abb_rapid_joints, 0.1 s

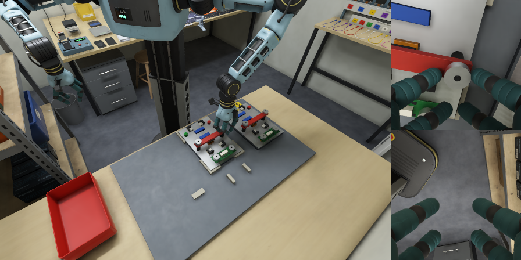R joints 66 72 -91 130 71 -82 113, 323 -257 193, -7 -6 -100, 61 -79 0, 31, tips 19 -23 131, 19 24 131, -19 24 131, -19 -23 131. L joints 44 96 -100 127 -133 47 -158, 234 396 89, 4 8 -100, -88 47 0, 27, tips 19 22 130, 19 -21 131, -19 -11 127, -19 10 127. Torso joints 867. Base. Camera 810 429 716, -64 -19 -75, -27 96 -1
T_ROB_R: MoveAbsJ [66.4,72.1,-91.1,130.4,70.9,-81.8,112.9], vmax, fine, tool0;
T_ROB_R: g_MoveTo 30.8;
T_ROB_R: Set_thumb [18.9,-23.4,130.6];
T_ROB_R: Set_index [18.6,23.7,130.5];
T_ROB_R: Set_middle [-18.6,23.5,131.0];
T_ROB_R: Set_ring [-18.6,-23.5,130.9];
T_ROB_L: MoveAbsJ [44.2,96.2,-99.5,127.1,-133.4,47.4,-157.9], vmax, fine, tool0;
T_ROB_L: g_MoveTo 27.0;
T_ROB_L: Set_thumb [18.6,21.8,130.5];
T_ROB_L: Set_index [18.6,-21.4,130.7];
T_ROB_L: Set_middle [-18.6,-10.8,127.3];
T_ROB_L: Set_ring [-18.6,10.2,127.2];
Set_torso [867.3];
Set_base [0.0,0.0,0.0];

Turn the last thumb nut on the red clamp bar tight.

T_ROB_R: g_MoveTo 31.0;
T_ROB_R: Set_thumb [18.7,-24.2,130.7];
T_ROB_R: Set_index [18.6,23.4,130.5];
T_ROB_R: Set_middle [-18.6,23.0,130.9];
T_ROB_R: Set_ring [-18.6,-22.9,130.8];
T_ROB_L: MoveAbsJ [44.2,96.2,-99.5,127.1,-133.4,47.3,-157.8], vmax, fine, tool0;
T_ROB_L: g_MoveTo 28.3;
T_ROB_L: Set_thumb [18.6,22.3,130.7];
T_ROB_L: Set_index [18.6,-22.4,130.7];
T_ROB_L: Set_middle [-18.6,-17.8,129.3];
T_ROB_L: Set_ring [-18.6,18.2,129.2];
Set_base [-0.1,0.0,0.0];
